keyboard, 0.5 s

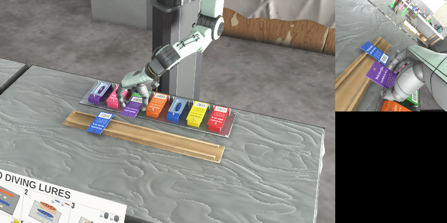R -107 1036 1348, -2 100 1, -95 -2 32, 56, tips 19 18 149, 31 93 150, 8 93 150, -14 49 76. Base. Camera 1113, 1 62 78, 100 -2 0

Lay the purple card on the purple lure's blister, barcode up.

> a90 w94 x4
